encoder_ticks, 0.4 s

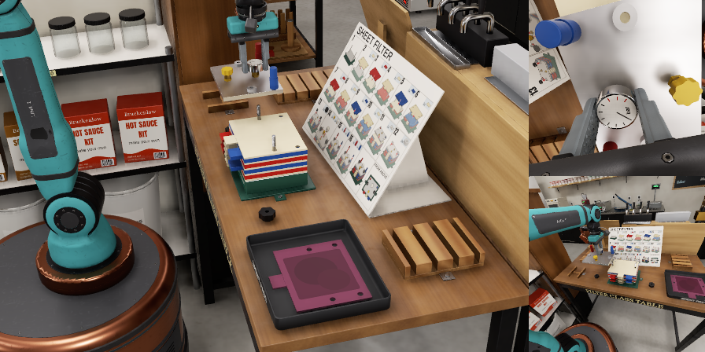R joints 21 -11 106 1 84 -101, 519 -170 198, 1 1 -100, -98 18 -1, 38. Camera -73 -1692 897, 31 79 -52, 92 -39 -4
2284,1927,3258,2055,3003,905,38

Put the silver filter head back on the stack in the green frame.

2421,1973,3213,2050,3006,769,28
